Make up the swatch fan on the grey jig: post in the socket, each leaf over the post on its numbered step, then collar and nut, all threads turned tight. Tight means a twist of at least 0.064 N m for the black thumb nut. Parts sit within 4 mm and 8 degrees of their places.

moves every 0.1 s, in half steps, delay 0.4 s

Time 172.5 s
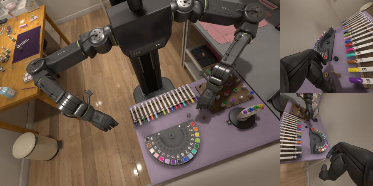C559 R435649299500600500591500458013t514520590i515555591m505537562r492534555l482532550e359610357 L543687328495600494560508579024t513491593i514444592m505463563r491466555l482468550e602627407

Rm500500502 Lt500502500i500501500m501500500r500500501l500499500
Lt500499500i500498501r500500501
L502498500m500500501
Ll500501500
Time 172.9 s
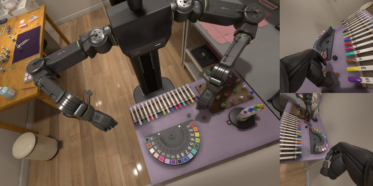C559 R435649299500600500591500458000t515530587i516547588m505537561r492534554l482532549e359610357 L543689328495600494560508579010t514478590i515446592m505463563r491466555l482468550e602628407

Lt500499500
L501500502
hold
hold
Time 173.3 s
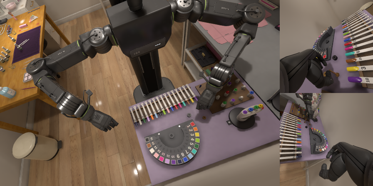C559 R435649299500600500591500458010t515523591i515556591m505537562r492534555l482532550e359610357 L543688328495600494560508579008t514475590i515447591m505463562r491466556l482467550e602628407

hold
L500504500
L500510500
L500520500
L501526502
L500524502
L500518502
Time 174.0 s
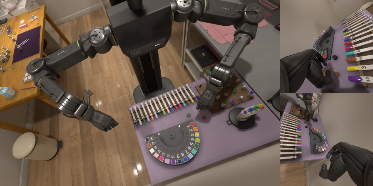C559 R435649299500600500591500458010t515523591i515556591m505537562r492534555l482532550e359610357 L543689328495600494560508579007t514475590i515446591m505463562r491466556l482468550e602628407

hold
hold
hold
Lt500498500i500502500
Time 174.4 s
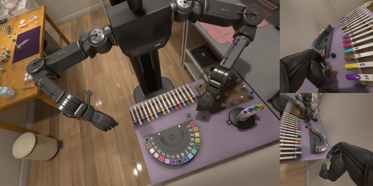C559 R435649299500600500591500458010t515523591i515556591m505537562r492534555l482532550e359610357 L543693328495600494560508579007t514475590i515446591m505463562r491466556l482468550e601629407

Lt500496500i500505500
hold
Lt500497500i500505500
Li500505500
L500500502t500498500i500505500
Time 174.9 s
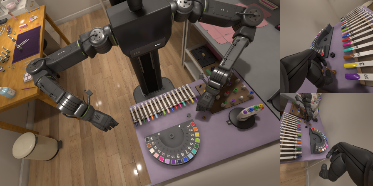C559 R435649299500600500591500458010t515523591i515556591m505537562r492534555l482532550e359610357 L543694328495600494560508579006t514474590i515447592m505463562r491466556l482468550e601630406

Lt500497500i501505499
Lt500496500
Lt500499499i500502499m500500499r500500499
Lm500500498r500500498l501499498
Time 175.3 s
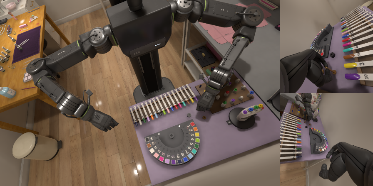C559 R435649299500600500591500458010t515523591i515556591m505537562r492534555l482532550e359610357 L543694328495600494560508579000t514470590i516454592m505464562r491466556l482468550e601630406

Lr500500497
L500492502t501498499m500500498
L500486502
L501482502
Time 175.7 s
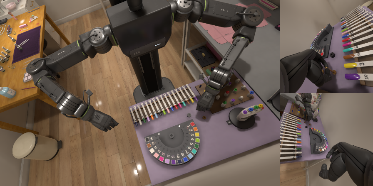C559 R435649299500600500591500458010t515523591i515556591m505537562r492534555l482532550e359610357 L543694328495600494560508579000t514470590i516455592m505464561r491466555l482467550e601630406

L501482502
L500486502
hold
hold
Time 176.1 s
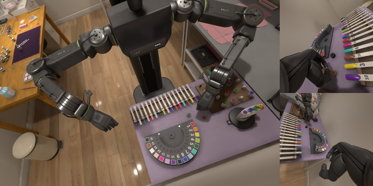C559 R435649299500600500591500458010t515523591i515556591m505537562r492534555l482532550e359610357 L543692328495600494560508579000t515470590i516455592m505463559r491466553l482467548e601629407

hold
L500490502
L498480500
L491464494
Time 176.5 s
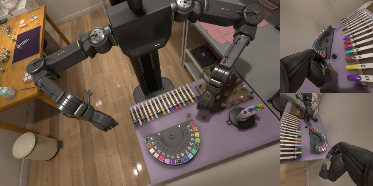C559 R435649299500600500591500458010t515523591i515556591m505537562r492534555l482532550e359610357 L543691328495600494560508579000t515470590i516455592m505464559r491466553l482467548e601629407

L478454482500498500500
L451462458502494500500
L423478437504492501500
L405492420504488501500
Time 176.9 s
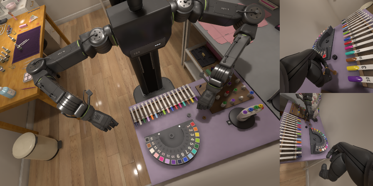C559 R435649299500600500591500458010t515523591i515556591m505537562r492534555l482532550e359610357 L543688327495600494560508579000t515470590i516455592m505464559r491466553l482467548e602628407

L396498413502488500500e434532380
L394498413502486500500
L394498413502488500500
L398498416502488500500
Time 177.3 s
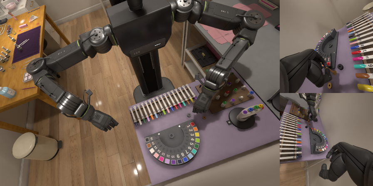C559 R435649299500600500591500458010t515523591i515556591m505537562r492534555l482532550e359610357 L534683320495600496558507581000t515470590i516455592m505464559r491466553l482467548e599630399

R501498502 L405500422502488500500
L423508437502490500500
L444516454500492500500
L467522475
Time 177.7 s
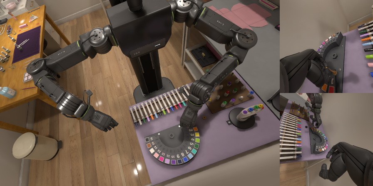C559 R435649299500600500591500458010t515523591i515556591m505537562r492534555l482532550e359610357 L516683304495600498551505586000t515470590i516455592m505464559r491466553l482467548e587635378

L486522490
L499516498
hold
L501502502
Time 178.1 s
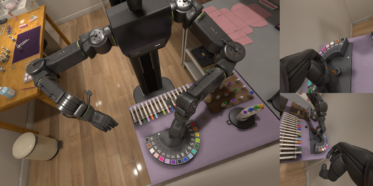C559 R435649299500600500591500458010t515523591i515556591m505537562r492534555l482532550e359610357 L502686292495600499546503589000t515470590i516455592m505464559r491466553l482467548e571638364

hold
hold
L501500502498500501500
L501502502494500500500
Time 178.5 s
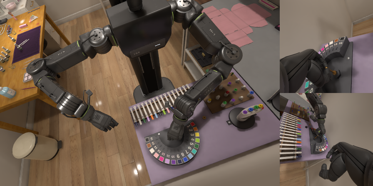C559 R435649299500600500591500458010t515523591i515556591m505537562r492534555l482532550e359610357 L501688292495600498546504589000t515470590i516455592m505464559r491466553l482467548e570640364

L500502502492502500500
L500504502492502500500
L501506502
L501508502
L501510502
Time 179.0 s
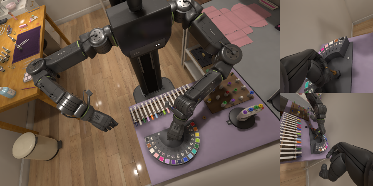C559 R435649299500600500591500458010t515523591i515556591m505537562r492534555l482532550e359610357 L501688292494600497546505589000t515470590i516455592m505464559r491466553l482467548e570640364

L501510502
hold
hold
hold
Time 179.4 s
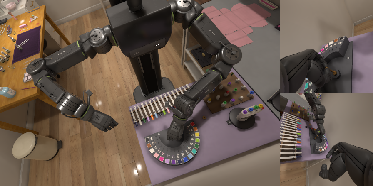C559 R435649299500600500591500458010t515523591i515556591m505537562r492534555l482532550e359610357 L501689292495600494547508588000t515470590i516455592m505464559r491466553l482467548e570641365

Lm500500499r500500499l500500499
Lt500499500i500501500
Lt500501500i500499500m500500501r500500501l500500501
Lt500502500i500498500m500500501r500500501l500500501
Lt500502500i500498500
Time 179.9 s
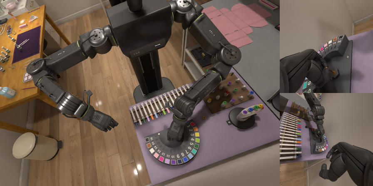C559 R435649299500600500591500458010t515523591i515556591m505537562r492534555l482532550e359610357 L501691292495600494547508588000t515470590i516455592m505463559r491466553l482467547e570642365

Lt500503500i499497500
Lt500505500i499492500m500500501
Lt500503500m500500502r500500501l500500501
Lr500500502
hold
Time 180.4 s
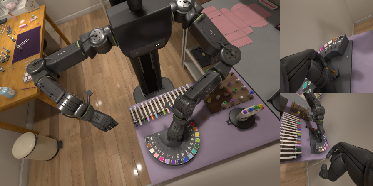C559 R435649299500600500591500458010t515523591i515556591m505537562r492534555l482532550e359610357 L501691292495600494547508588001t515472590i515453592m505463560r491466553l482467548e570642365

Lm500500501l501500501
L501488502e503488497
L500476506
L503464521502506500500
L504460542504514501500i500501499
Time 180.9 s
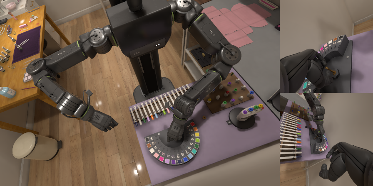C559 R435649299500600500591500458010t515523591i515556591m505537562r492534555l482532550e359610357 L501691292495600494547508588008t515475590i515446592m505464561r491466555l482467549e570642365

L507470578506528501500
L508488612510540502500i500501500
L510504637512548503500
L510508647514552503500
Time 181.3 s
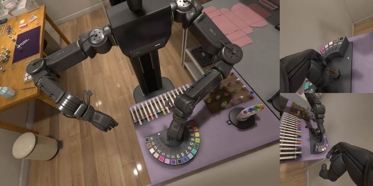C559 R435649299500600500591500458010t515523591i515556591m505537562r492534555l482532550e359610357 L501687293494600494548508587008t515475590i515446592m505464562r492466555l482467550e573639366

L510510653515554504500t500499500e556482556
L510510653515556504500
L509512649515554504500
L507514640514552502500t500501500
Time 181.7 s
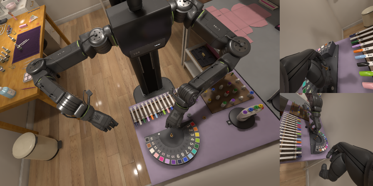C559 R435649299500600500591500458010t515523591i515556591m505537562r492534555l482532550e359610357 L503685312493600500567505574008t515475590i515447592m505464562r492466555l482467550e583637375

L506532611512540501500t500499500
L504548580510528501500
L503550544506516501500t500499500
L501542521
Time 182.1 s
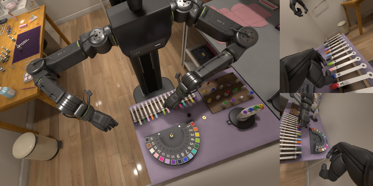C559 R435649299500600500591500458010t515523591i515556591m505537562r492534555l482532550e359610357 L504686335493599509585501552007t515475590i515447592m505464562r492466555l482467550e590635382

L500524506
hold
L501502502
hold
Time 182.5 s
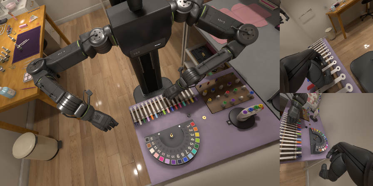C559 R435649299500600500591500458010t515523591i515556591m505537562r492534555l482532550e359610357 L505694351495599516594499534006t515474590i515447592m505464562r492466555l482467550e592638388

hold
L502506500
L502512500
L502516500
L502514500
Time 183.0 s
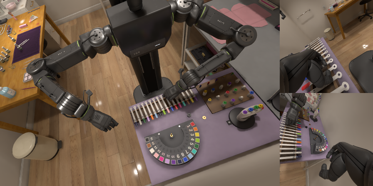C559 R435649299500600500591500458010t515523591i515556591m505537562r492534555l482532550e359610357 L505696352495598516594500534006t515474590i515447592m505464562r492466555l482467550e592638388

hold
hold
hold
Lt500496500i501505500
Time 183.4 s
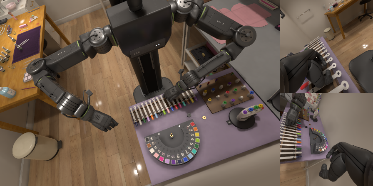C559 R435649299500600500591500458010t515523591i515556591m505537562r492534555l482532550e359610357 L505698352495598517594499534006t515474590i515447592m505464562r492466555l482467550e591639388

hold
Li501505500
Lt500498500i500505500
Lt500498500i500505500
Lt500501499i500501499
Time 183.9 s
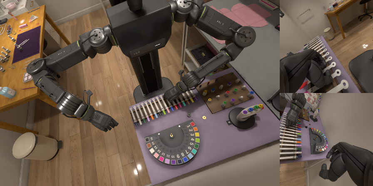C559 R435649299500600500591500458010t515523591i515556591m505537562r492534555l482532550e359610357 L505699351495598516594500534003t515472590i515449592m505464562r492466555l482467550e591639388

Lt500500498i500501498m500500499r500500499l500500499
Lt500497498i500503498m500500498r500500498l500500498
L500496502
L500492502m500500498r500500498
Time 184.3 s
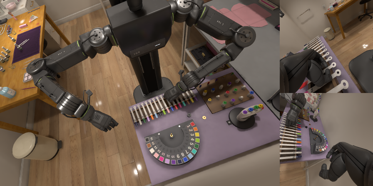C559 R435649299500600500591500458010t515523591i515556591m505537562r492534555l482532550e359610357 L505699351495598516594500534000t515471591i515453592m505464562r492466555l482467550e591639388

L500486502m500500498l500500499
L501484502t501497499
L501484502r500499499
hold
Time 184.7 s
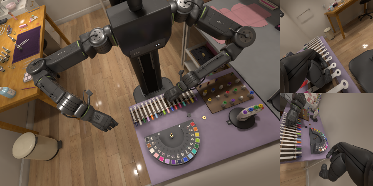C559 R435649299500600500591500458010t515523591i515556591m505537562r492534555l482532550e359610357 L505699351495598517594499534000t514471590i515453592m505463561r492466554l482467548e591639388

hold
hold
hold
L500488502
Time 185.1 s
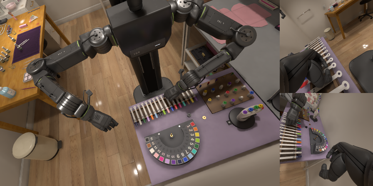C559 R435649299500600500591500458010t515523591i515556591m505537562r492534555l482532550e359610357 L505696351495598516594500534000t514471590i515453592m506463559r492466552l482467547e592638388

L500474502
L501450494500492500500e508474494
L503434482500482500500e508466492
L503438457500462500500
L502456435500442500500
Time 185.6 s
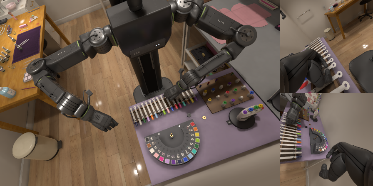C559 R435649299500600500591500458010t515523591i515556591m505537562r492534555l482532550e359610357 L505696351495598517594499534000t515471590i515453592m506463559r492465552l482467547e592638388

L503478418500430500500
L502492412500424498500
L502498412500422498500
L502500412499420498500
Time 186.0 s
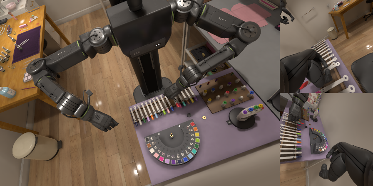C559 R435649299500600500591500458010t515523591i515556591m505537562r492534555l482532550e359610357 L505686348493599516590499543000t515471590i515453592m506463559r492465552l482467547e593633387

L502500414499422498500
L504500412497422497500
L502498412497422497500
L502500412499420498500e442520446
